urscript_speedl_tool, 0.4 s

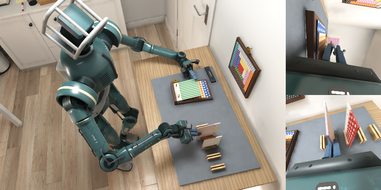R 164 1144 526, 80 57 16, 20 0 -98, 3. L 196 1160 891, 34 -1 -94, -11 -99 -3, 16. Base. Camera 1237, -9 82 57, 99 11 0

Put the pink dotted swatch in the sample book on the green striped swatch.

speedl(in_tool([0.073, -0.112, -0.105, 0.62, -0.35, -0.33]), a=5) # right
rq_move(255) # right
speedl(in_tool([0.002, -0.020, 0.007, 0.67, -0.06, -0.22]), a=5) # left
rq_move(186) # left
set_base([0.000, 0.000, 0.000])
